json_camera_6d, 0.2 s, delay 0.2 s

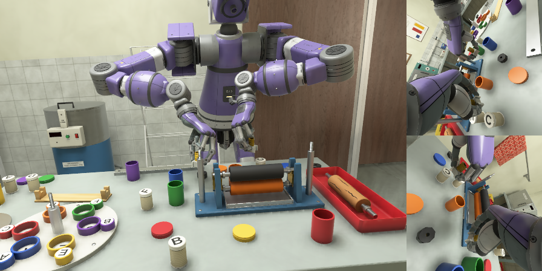R -13 72 810, -17 98 -5, 88 13 -47, 19, tips 15 30 124, 23 63 125, 6 64 125, -10 41 57. L 153 32 889, 38 92 6, 60 -29 75, 18, tips 15 -31 124, 23 -65 125, 6 -64 125, -10 -41 57. Base. Camera 1190, -5 -96 -28
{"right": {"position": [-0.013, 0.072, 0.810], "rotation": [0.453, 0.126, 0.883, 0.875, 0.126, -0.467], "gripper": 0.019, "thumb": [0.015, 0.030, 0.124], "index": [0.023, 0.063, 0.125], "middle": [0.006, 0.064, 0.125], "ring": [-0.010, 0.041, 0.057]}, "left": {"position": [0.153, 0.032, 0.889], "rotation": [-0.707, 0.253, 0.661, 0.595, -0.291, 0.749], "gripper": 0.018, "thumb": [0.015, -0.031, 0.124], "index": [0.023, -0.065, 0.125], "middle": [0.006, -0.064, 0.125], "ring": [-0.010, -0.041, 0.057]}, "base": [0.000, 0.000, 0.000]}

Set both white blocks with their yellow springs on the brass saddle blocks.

{"right": {"position": [-0.003, 0.044, 0.779], "rotation": [0.272, 0.116, 0.955, 0.957, 0.070, -0.281], "gripper": 0.004, "thumb": [0.018, 0.053, 0.116], "index": [0.022, 0.050, 0.120], "middle": [0.006, 0.053, 0.120], "ring": [-0.010, 0.042, 0.056]}, "left": {"position": [0.174, 0.018, 0.842], "rotation": [-0.507, 0.194, 0.840, 0.806, -0.239, 0.542], "gripper": 0.003, "thumb": [0.018, -0.059, 0.113], "index": [0.022, -0.050, 0.121], "middle": [0.006, -0.050, 0.119], "ring": [-0.010, -0.043, 0.056]}, "base": [0.000, 0.000, 0.000]}
